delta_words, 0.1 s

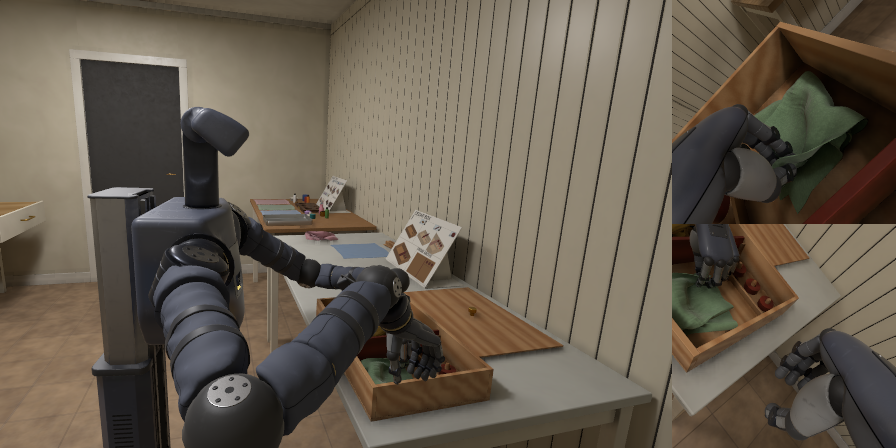R 147 423 673, 0 100 0, 79 0 62, 29, tips 15 25 124, 21 69 125, 5 69 125, -12 69 121, -28 71 109. L 179 574 955, 0 100 -6, -6 6 100, 0, tips 16 -43 122, 22 -54 126, 4 -52 124, -12 -48 122, -28 -49 109. Base. Camera 605, 1 21 98, 100 -4 0

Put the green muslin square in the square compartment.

R close 1t500500500i500501500r499500500l500500500 L right 2 near 3 tipnear 2t504471483i497521490m501508496r500499500l500500500 B500500500
